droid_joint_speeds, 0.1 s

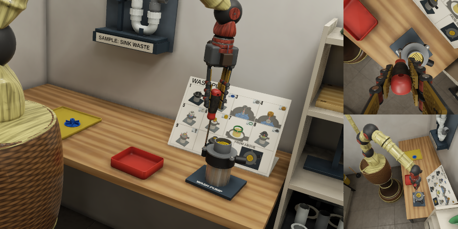R joints 47 22 27 77 0 54 91, 470 -468 295, 0 0 -100, 67 -74 -1, 30. Torso joints 309. Base. Camera -635 -738 666, 88 32 -36, 38 -92 11

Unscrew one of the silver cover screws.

[-0.01, -0.01, 0.00, 0.01, -0.01, -0.01, -2.14, 0.84, 0.000, 0.000, 0.000, 0.00]
